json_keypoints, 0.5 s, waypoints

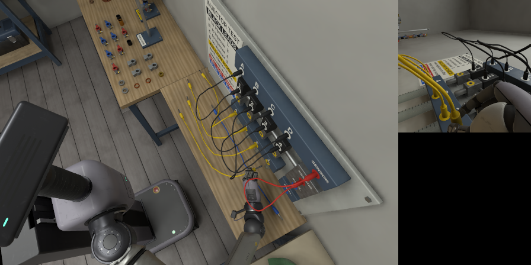R 540 -136 949, 61 60 -51, 0 65 76, 3, tips 13 28 104, 14 50 105, 6 37 54, -8 36 48. Base. Camera 342 -254 1819, 10 38 -92, 89 -44 -8
{"arm": {"points": [466.5, -208.6, 1010.2, 539.9, -143.6, 940.1, 539.9, -128.8, 957.7], "thumb": [12.7, 28.1, 103.9], "index": [13.7, 50.4, 104.8], "middle": [5.7, 37.0, 53.7], "ring": [-8.4, 35.5, 47.6]}, "base": [0.0, 0.0, 0.000]}

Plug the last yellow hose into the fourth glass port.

{"arm": {"points": [499.8, -212.0, 1014.8, 564.0, -141.5, 941.3, 564.2, -128.6, 956.6], "thumb": [13.1, 33.1, 102.5], "index": [14.1, 45.7, 103.6], "ring": [-8.3, 34.8, 48.3]}, "base": [0.3, 0.0, 0.000]}
